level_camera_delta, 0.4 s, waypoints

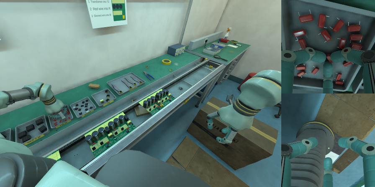R 334 407 217, 0 100 1, 65 0 -76, 44, tips 0 -31 146, 26 15 146, -26 15 147. L -510 613 422, 0 100 0, 15 0 99, 11, tips 0 14 132, 11 -7 132, -11 -7 132. Base. Head 22 42. Camera 686, 2 67 74, 100 -3 0

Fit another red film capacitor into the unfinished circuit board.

R491488505503512508501t500500500i500500500m499500500 L500478500500500500489t500498499i497502497m503502498 B500500500 E500500
